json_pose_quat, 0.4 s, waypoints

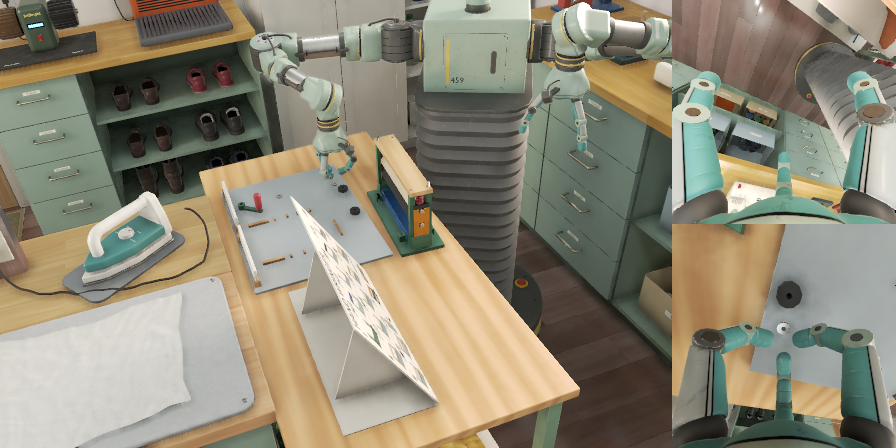R 306 -365 939, 0 0 -100, 35 -94 0, 23, tips 0 -21 132, 16 10 132, -17 10 132. L 400 210 1154, 0 0 -100, 0 -100 0, 142, tips 0 82 147, 71 -41 147, -71 -41 147. Base. Camera 1751 65 1875, -77 -23 -59, -23 97 -9
{"right": {"position": [0.306, -0.365, 0.939], "rotation": [0.002, 0.984, 0.176, 0.000], "gripper": 0.023, "thumb": [0.000, -0.021, 0.132], "index": [0.016, 0.010, 0.132], "middle": [-0.017, 0.010, 0.132]}, "left": {"position": [0.400, 0.210, 1.154], "rotation": [0.000, 1.000, 0.001, -0.001], "gripper": 0.142, "thumb": [0.000, 0.082, 0.147], "index": [0.071, -0.041, 0.147], "middle": [-0.071, -0.041, 0.147]}, "base": [0.000, 0.000, 0.000]}

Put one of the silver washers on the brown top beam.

{"right": {"position": [0.306, -0.364, 0.938], "gripper": 0.024, "thumb": [0.000, -0.020, 0.133], "index": [0.017, 0.010, 0.133], "middle": [-0.017, 0.010, 0.133]}, "left": {"rotation": [0.001, 1.000, 0.001, -0.001]}, "base": [0.000, 0.000, 0.001]}
